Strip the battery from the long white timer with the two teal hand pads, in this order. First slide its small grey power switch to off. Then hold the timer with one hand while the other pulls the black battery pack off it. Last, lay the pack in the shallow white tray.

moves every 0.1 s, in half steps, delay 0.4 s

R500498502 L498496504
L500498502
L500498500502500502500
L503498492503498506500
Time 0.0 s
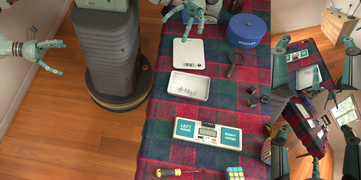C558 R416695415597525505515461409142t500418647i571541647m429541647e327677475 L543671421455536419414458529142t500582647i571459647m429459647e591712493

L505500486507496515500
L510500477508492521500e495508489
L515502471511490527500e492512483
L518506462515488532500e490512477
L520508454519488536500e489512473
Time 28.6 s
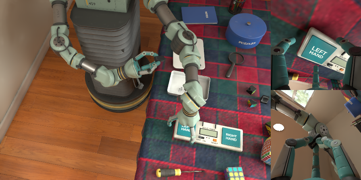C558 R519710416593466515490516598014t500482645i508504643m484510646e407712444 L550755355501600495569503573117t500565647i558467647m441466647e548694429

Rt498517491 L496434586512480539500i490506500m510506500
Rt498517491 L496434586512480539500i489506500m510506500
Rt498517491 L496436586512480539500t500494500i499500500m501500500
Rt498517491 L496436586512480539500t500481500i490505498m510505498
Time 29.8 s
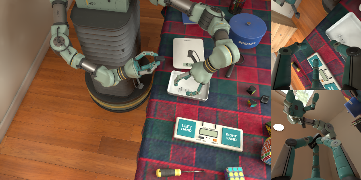C558 R519710416593466515490516598014t500482645i508504643m484510646e407712444 L548720391446584501534521592067t500550647i532481647m467481647e581689459

Rt498517491 L484444579510480539500t500500501i508495502m492495502
Rt498517491 L471456572510480539500
Rt498517491 L451476556511480537500
Rt498517491 L436496536509482533500t500501501
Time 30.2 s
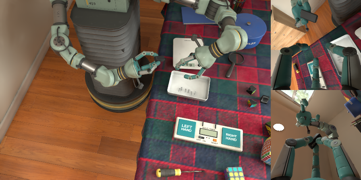C558 R519710416593466515490516598014t500482645i508504643m484510646e407712444 L547710405429570498518521596045t500537645i524486644m476486644e590687474

Rt498517491 L434512518508486525500
Rt498517491 L447516507504492518500
Rt498517491 L468512503
Rt498517491
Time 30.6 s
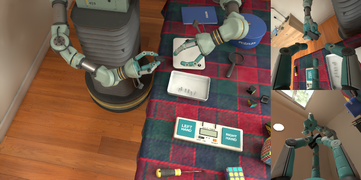C558 R519710416593466515490516598014t500482645i508504643m484510646e407712444 L542702416416554493503518598055t500536646i531482646m469482646e595675491

Rt498517491
Rt498517491
Rt498517491
Rt498517491
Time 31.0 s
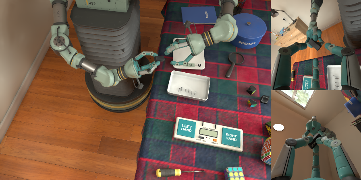C558 R519710416593466515490516598014t500482645i508504643m484510646e407712444 L533704418411544489495514599057t500537647i532481646m468482646e596672494

Rt498517491
Rt498517491
Rt498517491
Rt498517491
Rt498517491
Rt498517491
Rt498517491
Rt498517491
Rt498517491 L496498500
Rt498517491
Rt498517491
Rt498517491
Rt498517491
Rt498517491
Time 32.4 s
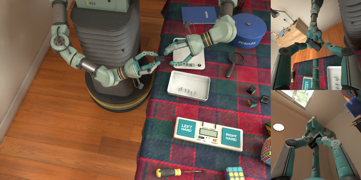C558 R519710416593466515490516598014t500482645i508504643m484510646e407712444 L533704418410543489495514599057t500537647i532481646m468482646e596672494

Rt498517491 Lt500499500
Rt498517491 L494498501503500494500t500495500i497502501m504502501
Rt498517491 L484498500505502484500
Rt498517491 L474500498508502477500t500495500i496502500
Rt498517491 L466504497508502475500t500495500i495503500m505503500
Rt498517491 L464508497508502479500t500499499i498501499m502502499
Rt498517491 L466512499t500493498i491505497m509506497
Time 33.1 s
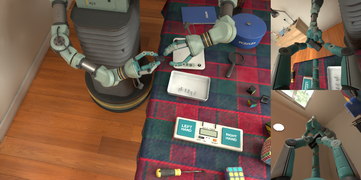C558 R519710416593466515490516598014t500482645i508504643m484510646e407712444 L532705418411543489495514599056t500536647i531482646m469482646e596673494

Rt498517491 L474510502t500499500i498502500m502501500
Rt498517491 L484506502t500493499i492505498m508505498
Rt498517491 Lt500488496i486508494m515508494
Rt498517491 Lt500501501i501499501m499500501
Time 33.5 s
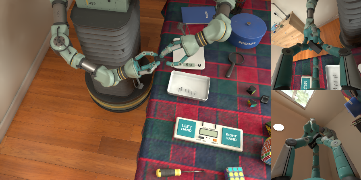C558 R519710416593466515490516598014t500482645i508504643m484510646e407712444 L528706417417555493498510600044t500529647i527484647m474485647e595677489

Rt498517491 Lt500496502i496502502m500500502
Rt498517491 Lt500501501i501499502m500500501
Rt498517491i500501500 Lt500490496i490506496m512507494
Rt498517491 Lt500483492i480512489m523513488
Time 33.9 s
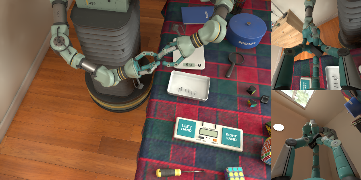C558 R519711416593466515490516598014t500482645i508505643m484510646e407712444 L525707416418557493498509600029t500523645i521488645m482490645e595678488

Rt498517491 Lt500482492i478513488m523513487
Rt499515493i486492489m519481486 Lt500483492i481511490m520513488
Lt500483492i489506495m521515487
Rt499516492i494496496m517479485 Lt500482491i493504497m521516486
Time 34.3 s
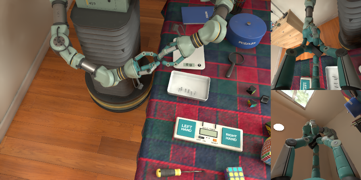C558 R519711416593466515490516598014t500482645i509505644m484510645e407712444 L525707416418557493498509600025t500521646i518490645m483490645e595678488

Rt498517491i500499500m519478483
Rt498517491i501500501
Rt499512494m515485489 Li493504498m521517485
Rt500504499m504495498
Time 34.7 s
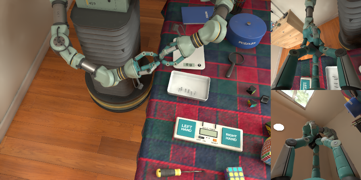C558 R519711416593466515490516598011t500482645i504503640m485510645e407712444 L525707416418557493498509600015t500519645i508495640m486490645e595678488

Rt500499500i501500500m499500500 Lm520519485
Rt500497500i502501500m498500500
Rt500496500i503502500m497500500
Rt500495500i505503501m495501500 Li494503498m519520484
Rt500485501i521512505m486506500
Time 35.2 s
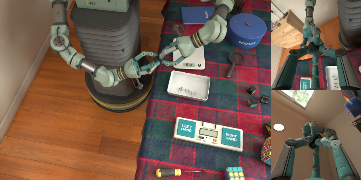C558 R519711416593466515490516598012t500482645i504503640m485511646e407712444 L525707416418557493498509600014t500519645i509495641m486490645e595678488

Rt500487501i528515506m486507500
Rt500490501i527515506m490505501 Lt499481490i495502497m519522483
Ri512506503
Ri502501502 Lt499482491i496501498m518522484
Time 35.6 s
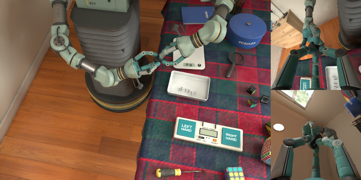C558 R519711416593466515490516598021t500477645i508505639m481512646e407712444 L525707416418557493498509600014t500519645i508496642m486490645e595678488

Lt499485493i501498501m515520487
Lt499487494i506496504m512518490
Lt499486493m513518489
Lt499485492m514518488
